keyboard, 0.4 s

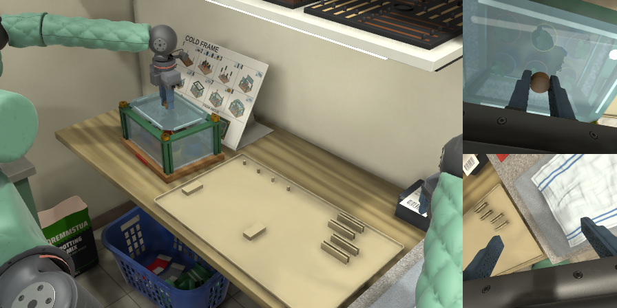R 379 612 675, 15 94 31, 39 23 -89, 110. L -203 741 1420, 0 100 0, 62 0 -79, 25. Base. Camera 920, 0 55 84, 100 0 0

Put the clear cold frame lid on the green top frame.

L> f14 s1 x24
